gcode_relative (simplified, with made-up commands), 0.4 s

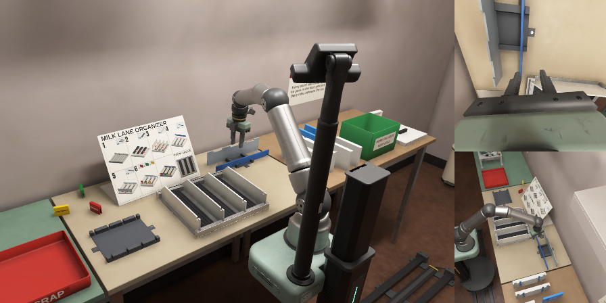R 635 -153 151, 0 2 -100, -98 -18 0, 40. Base. Camera -599 903 917, 70 -56 -45, -61 -79 5

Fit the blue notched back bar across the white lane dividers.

G91 G1 X25.4 Y-65.9 Z-8.7 A-1.1 B0.3 C-8.8 S39.7
